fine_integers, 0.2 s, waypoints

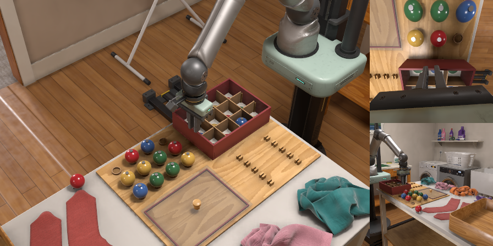R 610 76 103, -1 0 -100, 10 -99 0, 13. Base. Camera 1362 921 1275, -45 -53 -72, -76 65 -1
61031,7609,10350,-31371,-1589,111,1313,0,0,0

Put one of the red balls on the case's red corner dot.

65612,6386,10150,-31420,-1465,-6,1313,2,-2,0
